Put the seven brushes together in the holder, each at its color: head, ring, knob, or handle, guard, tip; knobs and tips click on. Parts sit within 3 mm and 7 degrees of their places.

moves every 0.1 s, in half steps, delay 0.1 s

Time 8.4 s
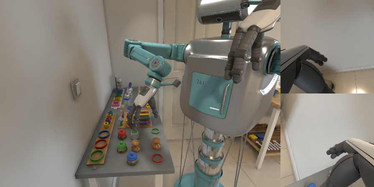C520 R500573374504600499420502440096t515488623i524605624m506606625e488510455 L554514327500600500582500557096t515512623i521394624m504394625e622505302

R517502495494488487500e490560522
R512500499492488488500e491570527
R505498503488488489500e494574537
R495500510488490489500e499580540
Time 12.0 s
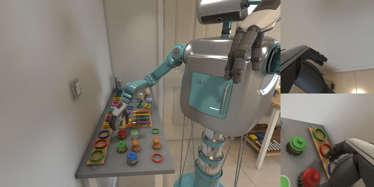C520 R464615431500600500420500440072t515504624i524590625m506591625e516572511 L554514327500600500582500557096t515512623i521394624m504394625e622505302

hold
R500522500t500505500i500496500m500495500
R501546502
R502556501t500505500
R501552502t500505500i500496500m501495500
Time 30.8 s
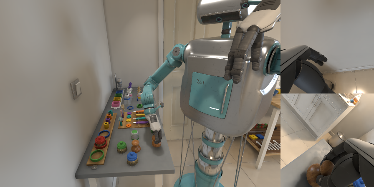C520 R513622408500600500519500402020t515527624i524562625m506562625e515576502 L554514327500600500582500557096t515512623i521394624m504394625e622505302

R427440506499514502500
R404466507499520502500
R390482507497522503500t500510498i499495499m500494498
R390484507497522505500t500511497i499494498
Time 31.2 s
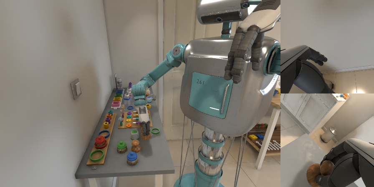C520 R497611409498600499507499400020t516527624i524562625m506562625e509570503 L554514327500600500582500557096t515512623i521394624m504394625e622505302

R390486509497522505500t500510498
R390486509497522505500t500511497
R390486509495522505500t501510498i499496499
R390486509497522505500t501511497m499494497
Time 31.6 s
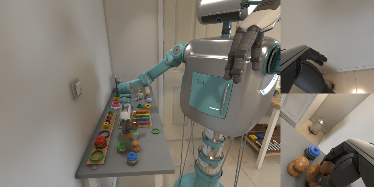C520 R473608410495600497491496400019t515527624i524561625m507562625e505567501 L554514327500600500582500557096t515512623i521394624m504394625e622505302

R390486509497522505500t501512497i499495499
R392486508497522505500
R394490507497520505500
R400496508497518505500
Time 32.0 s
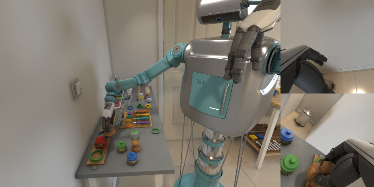C520 R450605412492600496476494403018t515528624i523561625m506561625e501565495 L554514327500600500582500557096t515512623i521394624m504394625e622505302

R429510506497514505500
R461524503499508502500
R484520501501504502500
Rt500507499i500497499m500496499
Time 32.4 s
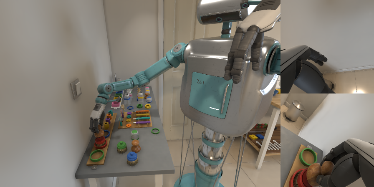C520 R437608413490599495468492406018t515528624i523561625m506561625e498564488 L554514327500600500582500557096t515512623i521394624m504394625e622505302

hold
hold
R502504499502500506500
R504508499503502512500
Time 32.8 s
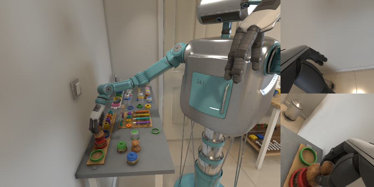C520 R436608413489599495468492406019t515528624i524561625m506562625e498564488 L554514327500600500582500557096t515512623i521394624m504394625e622505302

R506514498504502515500
R506516498504500515500
R503520497503500510500
R502522499
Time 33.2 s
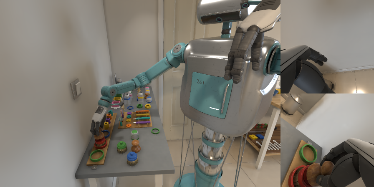C520 R437611413479598498468491406019t515527624i524561625m506562626e500566490 L554514327500600500582500557096t515512623i521394624m504394625e622505302

R502516499
hold
hold
hold
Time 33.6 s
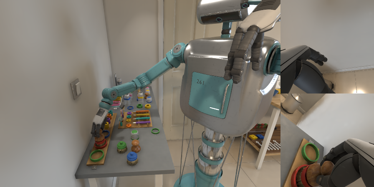C520 R437614413478598498468491406019t515527624i524561625m506562626e501567490 L554514327500600500582500557096t515512623i521394624m504394625e622505302

R501510502t501513497i499495499m500492497
R501520504t501517495i499493498m500491496
R501526504
R502532506502500499500t501519494i498492497m499489495
Rt502522493i498491497m499488494
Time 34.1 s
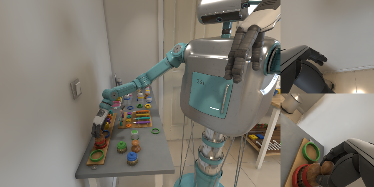C520 R437615413478597498468490406018t515528624i524561625m506562625e502567490 L555514327500600500582500557096t515512623i521394624m504394625e622505302

Rt502517495i499493497m500491496
R499518504t502512497i499495498m500494497
R501508502t501506499i500498500m500496499
R500498500t501505499m500496499
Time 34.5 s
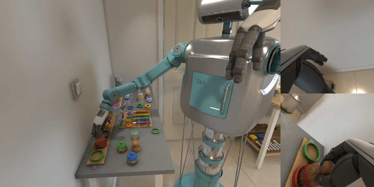C520 R437615413477597498468490406019t515528624i524561625m506563625e502567490 L555514327500600500582500557096t515512623i521394624m504394625e622505302

R500488500
R500488500t501506499
Rt501507499i499497499
Rt501508498m500496498
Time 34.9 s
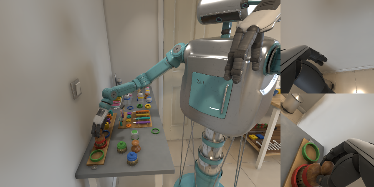C520 R437614413478598499468492406019t515528624i524562625m506562625e501567490 L554514327500600500582500557096t515512623i521394624m504394625e622505302

R498498499t501509497i499496498m500495498
Rt501510497i499495498
Rt500511497
Rm500495498
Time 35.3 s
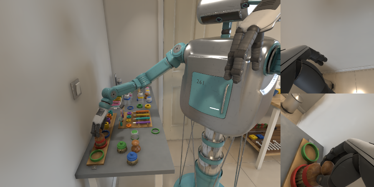C520 R437613413478598499468492406018t515528624i524561625m506562625e501567489 L554514327500600500582500557096t515512623i521394624m504394625e622505302

R502504499t500505499i500498499m500498499
R500512500t501500500i500501500m500501500
R500512500500498500500t501499500
Rt500498500i500502500m500502500
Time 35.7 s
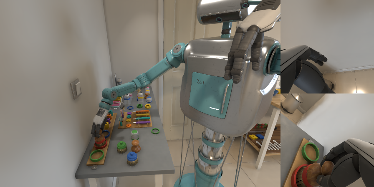C520 R437614413478598499468491406019t515528624i524562625m506562625e501567489 L554514327500600500582500557096t515512623i521394624m504394625e622505302

Rt500497500i500503500m500503500
Rt500496500i500504500m500504500
Rt500489500i500511500m500512500
Rt500484500i500514500m500514500
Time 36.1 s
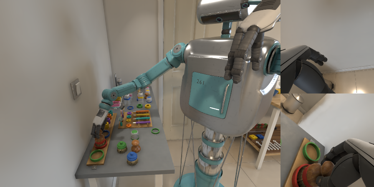C520 R437615413478598498468491405025t515525624i524565625m506565625e501567489 L554514327500600500582500557096t515512623i521394624m504394625e622505302

Rt500489501i500512501m500512500
Rt500496501
hold
R500494500t501500500i500503500m500502500
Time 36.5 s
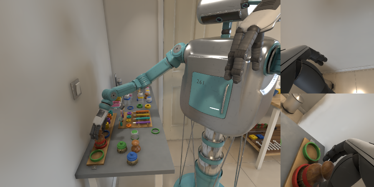C520 R437615413478598498468491406052t515512624i524579626m506579625e501567489 L554514327500600500582500557096t515512623i521394624m504394625e622505302

R500476500t500494500i500508500m500508500
R504458499500504500500t500490500i500512500m500511500
R515450496499510496500
R531460493498518492500
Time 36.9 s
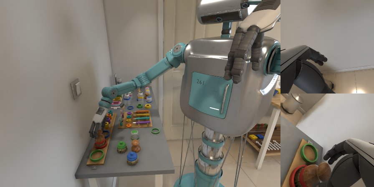C520 R437610412478598499467491406063t515508625i524586626m507586625e501566490 L554514327500600500582500557096t515512623i521394624m504394625e622505302

R545486489497526490500
R554510485497532488500
R558520483497534488500
R556522484499534488500
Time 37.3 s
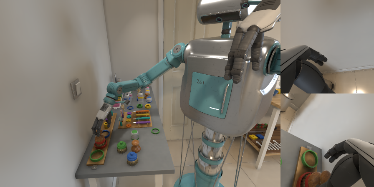C520 R446607410484599500451492413073t515503625i524591626m507591625e503568492 L554514327500600500582500557096t515512623i521394624m504394625e622505302

R556522486498532486500
R556522484496532487500
R554520485497532488500
R548518486497530490500
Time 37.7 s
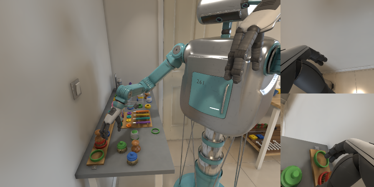C520 R458611407494600501431496428073t515503625i524591626m507591625e508575490 L554514327500600500582500557096t515512623i521394624m504394625e622505302

R537514490498522492500
R525508493498514494500
R512504499
hold
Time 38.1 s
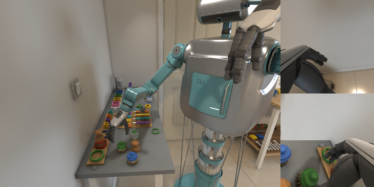C520 R467614405499600500420499441073t515503625i524591626m507591625e513580487 L554514327500600500582500557096t515512623i521394624m504394625e622505302

hold
hold
R500524500t500502500i500498500m500496500
R500548500502500499500t500503500i500497500m500495500
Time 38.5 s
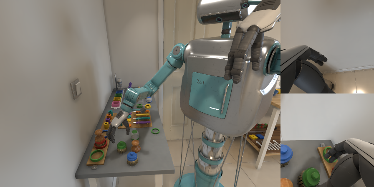C520 R467614405500600499419499441073t515503625i524591626m507591625e513580487 L554514327500600500582500557096t515512623i521394624m504394625e622505302

R500560500t500503500i500497500m500495500
R500554500t500503500i500497500m500495500
R500540500t500503500i500497500m500495500
R500524500t500503500i500496500m500495500
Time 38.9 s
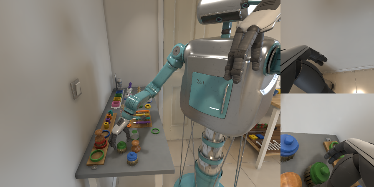C520 R467625405500600501419501441066t515506625i524588626m506585625e516582486 L554514327500600500582500557096t515512623i521394624m504394625e622505302

R500512500t500503500m500495500
Rt500503500i500496500m500495500
Rt500503500i500496500m500495500
Rt500504500i500496500m500495500
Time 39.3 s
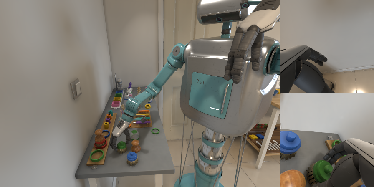C520 R467628405500600500419500441057t515509625i524583626m506578625e517583486 L554514327500600500582500557096t515512623i521394624m504394625e622505302

Rt500504500i500496500m500495500
Rt500504500i500495500m500495500
Rt500499500i500495500m500498500
Ri500495500m500500499
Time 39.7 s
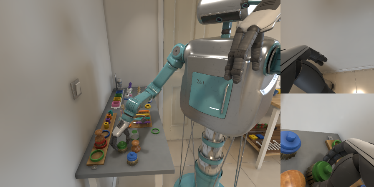C520 R467628405500600500419500441049t515512625i524578626m506574626e517583486 L554514327500600500582500557096t515512623i521394624m504394625e622505302

Ri500494500
Ri500494500
Ri500494500
Rt500504499i500498499m500499500
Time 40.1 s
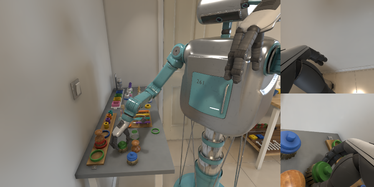C520 R467628405500600500419500441048t515510625i524572626m506574625e517583486 L554514327500600500582500557096t515512623i521394624m504394625e622505302

Rt501511499i500497499m500497500
R500488500t501516498i499496498m500495499
R500468500t501514499i499493499m500495499
R483456492t501514499i499490499m500493499
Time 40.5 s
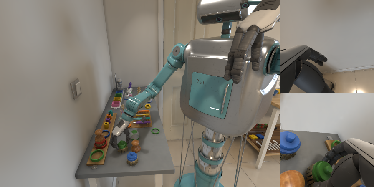C520 R467627405500600501419500441045t515513624i524573625m506573625e517583486 L554514327500600500582500557096t515512623i521394624m504394625e622505302

R457456481
R429464468i499490498
R412482461t501515498i499491498
R407496458
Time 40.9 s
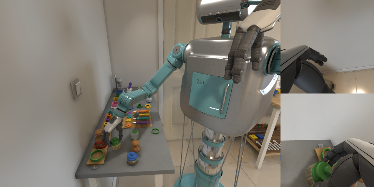C520 R456618400500600500419500441044t515512624i524572626m506572625e511579480 L554514327500600500582500557096t515512623i521394624m504394625e622505302

R409500459
R422500466
R443500475
R466500485
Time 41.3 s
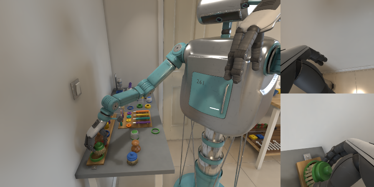C520 R439618393501600501419501441044t515512624i524572626m507572625e504571465 L554514327500600500582500557096t515512623i521394624m504394625e622505302

R486500494
hold
hold
hold
R501510502502500501500
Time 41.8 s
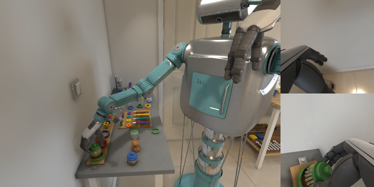C520 R436618391500600500419500441044t515512624i524572626m507572625e502569461 L554514327500600500582500557096t515512623i521394624m504394625e622505302

R502520501505500503500
R502524499
R500524500t502515498m500494498
R501522502
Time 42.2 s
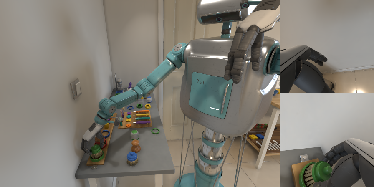C520 R436621391499600503419501441044t515512624i524572626m507572625e503569460 L554514327500600500582500557096t515512623i521394624m504394625e622505302

R500520500
R500512500
hold
hold
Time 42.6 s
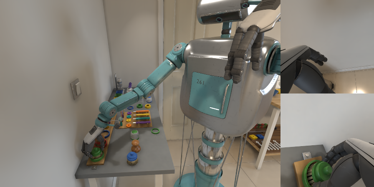C520 R436625391499600503419501441044t515512624i524572626m507571625e503570459 L554514327500600500582500557096t515512623i521394624m504394625e622505302

Rt501511499i499494499m500496499
Rt500504500i500498500m500499500
Rt500499500i500501500m500501500
Rt500499500i500501500m500501500
Rt500498500i500502500m500502500
Rt500498500i500503500m500503500
Rt500495500i500507500m500508500
Rt500495500i500511500m500510500
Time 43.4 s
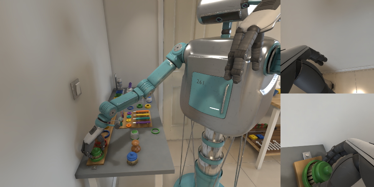C520 R436625392499600503419501441051t515509624i525575626m507575625e504570459 L554514327500600500582500557096t515512623i521394624m504394625e622505302

Rt500498500i499509499
Rt500502500
R500488500t500499500i499505500m500506500
R500468500t500496500i500507500m500508500
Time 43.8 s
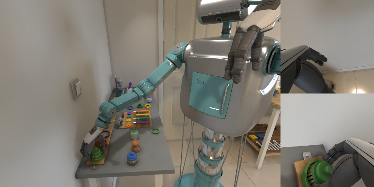C520 R436625392499600503419501441063t515507624i524585625m507584625e504570459 L554514327500600500582500557096t515512623i521394624m504394625e622505302

R505444503500498500500
R513422509500494500500
R533428522499486498500
R561456539499476498500e500512579
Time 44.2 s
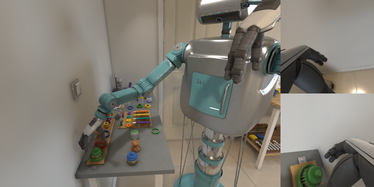C520 R438612393498600502421500438074t515502624i524591625m507591625e502569463 L554514327500600500582500557096t515512623i521394624m504394625e622505302

R581486552499468498500
R589504556501464498500
R591512555501462498500
R591514555499462498500
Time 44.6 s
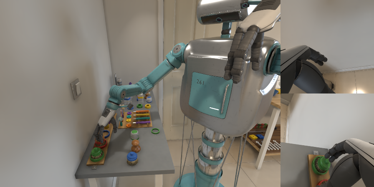C520 R452609402499600502435501424074t515502624i524591625m507591625e504572481 L554514327500600500582500557096t515512623i521394624m504394625e622505302

R591514555499464498500
R589512556499464498500
R589512556499464498500
R591514555499464496500
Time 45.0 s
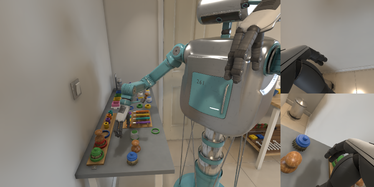C520 R473612415498600501460500408074t515502624i524591625m507591625e510572500 L554514327500600500582500557096t515512623i521394624m504394625e622505302

R591514555499464496500
R589514556499462498500
R589512556499462498500
R589512556499464498500
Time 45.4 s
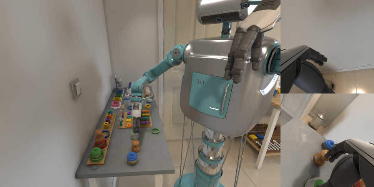C520 R492614427499600501486500401074t515502624i524591625m507591625e515565517 L554514327500600500582500557096t515512623i521394624m504394625e622505302

R588512554499466498500
R586512552501466498500
R571510546501470498500
R554508535499478498500
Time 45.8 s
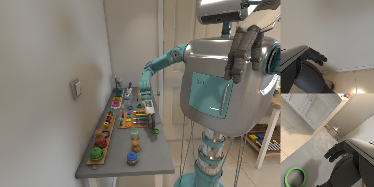C520 R511617438499600500511500401074t515502624i524591625m507591625e518553529 L554514327500600500582500557096t515512623i521394624m504394625e622505302

R533506520499488498500
hold
hold
hold
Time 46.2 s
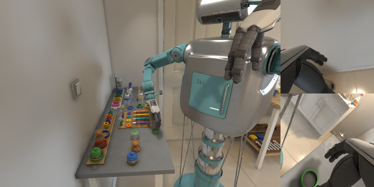C520 R516618442500600500519500402074t515502624i524591625m507591625e518547532 L554514327500600500582500557096t515512623i521394624m504394625e622505302

R498528501500498500500t500503500i500497500m500497500
R498554501t500505500i500495500m500495500
R498568501t500505500i500495500
R498564501t500505500i500495500m500495500
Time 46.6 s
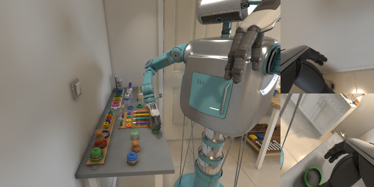C520 R516625442500600500519500402068t515505624i524588625m507588625e519551531 L554514327500600500582500557096t515512623i521394624m504394625e622505302

R500546500t500505500i500495500m500495500
R500528500i500495500m500495500
Rt500504500i500495500m500495500
R500504500t500504500i500495500m500495500
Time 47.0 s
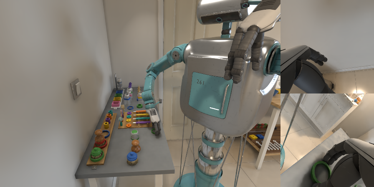C520 R516633441500600500519500402058t515510624i524582625m507582625e522557529 L554514327500600500582500557096t515512623i521394624m504394625e622505302

Ri500495500
Rt500505500i500495500m500495500
Ri500495500m500495500
Rt500505500i500495500m500495500
Rt499500500i500495500m500495500
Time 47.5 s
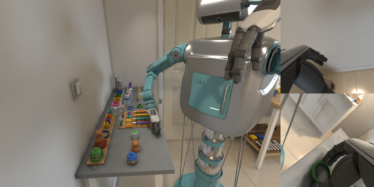C520 R516633441500600500519500402050t515512624i524577625m507577625e522558529 L554514327500600500582500557096t515512623i521394624m504394625e622505302

Rt500503500i500499500m500499500
Rt500507500i499498500m500499500
Rt500509499
Ri499497499m500497499
R499502502
R499496502t500506500
R501482502
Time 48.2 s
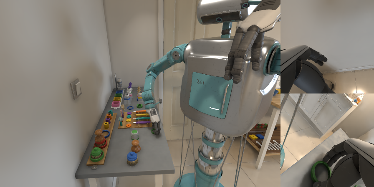C520 R516633441500600500519500402048t515513624i524576625m507576625e522557529 L554514327500600500582500557096t515512623i521394624m504394625e622505302

R500464500t500505500i500497500
R493444496500502500500m500497500
R477426486500506500500
R457432473500512500500
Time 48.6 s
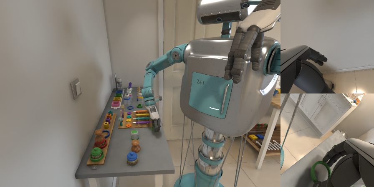C520 R515626441500600500519500402048t515513625i524576625m507576625e520553530 L554514327500600500582500557096t515512623i521394624m504394625e622505302

R433456457500518500500
R418478446499524498500
R411488444500526500500
R409492445500526500500
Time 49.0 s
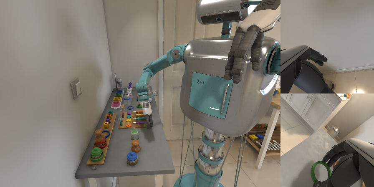C520 R503616433500600500507500400048t515513625i524576625m507576625e516556525 L554514327500600500582500557096t515512623i521394624m504394625e622505302

R411492444500524500500
R411490444501524502500
R411490444499526502500
R411490444499526502500
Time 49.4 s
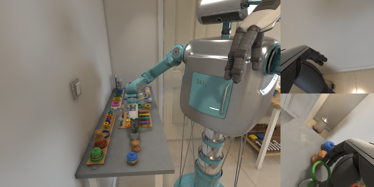C520 R484614421501600500489501401048t515513625i524576625m507576625e511566511 L554514327500600500582500557096t515512623i521394624m504394625e622505302

R412492446501526502500
R411490444501526502500
R411490444499526502500
R411492444499524502500
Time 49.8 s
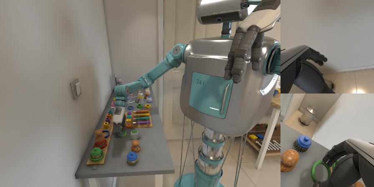C520 R465612409501600500470500405048t515513625i524576625m507576625e505570495 L554514327500600500582500557096t515512623i521394624m504394625e622505302

R412492446501524502500
R414494446501526502500
R416498447501524502500
R432510457499520502500
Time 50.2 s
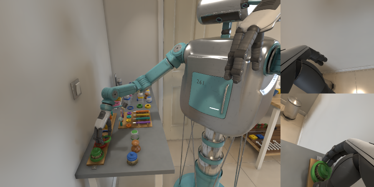C520 R447610398501600500453501412048t515513625i524576625m507576625e499567476 L554514327500600500582500557096t515512623i521394624m504394625e622505302

R457522475499512502500
R481524491501506502500
R493514498
hold
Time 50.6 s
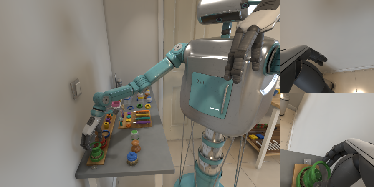C520 R437614391500600500445501417048t515513625i524576625m507576625e498564464 L554514327500600500582500557096t515512623i521394624m504394625e622505302

hold
hold
R501512502501500502500
R501522502503500503500
